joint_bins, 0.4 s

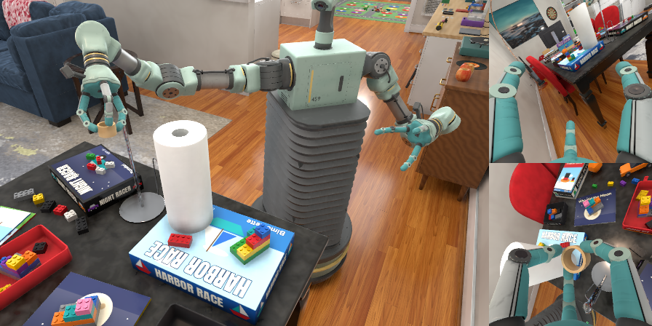R joints 103 84 -42 53 -143 124 -97, 391 -743 350, 72 4 -69, -63 -36 -69, 36, tips 0 -23 144, 25 10 145, -26 11 146. L joints 15 34 -1 129 -101 72 -141, 415 106 176, 30 -95 -7, -95 -30 4, 142, tips 0 82 147, 71 -41 147, -71 -41 147. Torso joints 243. Camera 1182 -601 749, -79 20 -57, 25 97 0

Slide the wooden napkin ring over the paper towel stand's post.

139 148 125 164 116 165 103 38 128 128 128 128 128 128 128 128 128 128 128 128 128 128 128 128 255 128 128 128 128 128 128 128 128 128 128
